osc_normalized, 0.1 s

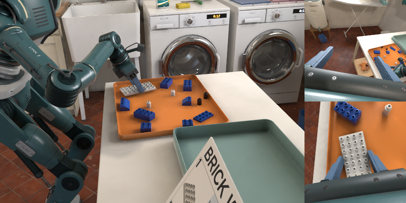R 449 -79 27, 40 16 -90, 38 -93 1, 63. L 442 282 378, 82 -29 -50, -35 -93 -4, 110. Base. Camera 494 -1158 510, 1 89 -46, 100 -3 -5

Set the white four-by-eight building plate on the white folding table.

[-0.003, -0.085, 0.079, 0.001, -0.005, -0.072, 0.04, 0.000, 0.000, 0.000, 0.000, 0.000, 0.000, -1.00, 0.000, 0.000, 0.000]
